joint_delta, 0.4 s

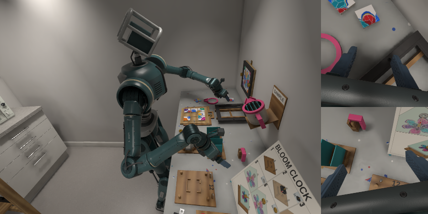R joints -2 45 14 123 -122 85 -8, 432 -342 161, 53 24 -82, 42 -91 0, 110. L joints 53 44 -68 95 -151 85 89, 550 302 78, 43 36 -83, 64 -77 0, 64. Torso joints 487. Base. Camera 353 -852 751, -24 82 -52, 97 18 -16

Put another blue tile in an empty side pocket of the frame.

R500500500500500500500500 L605349441184557569688500 B500500500
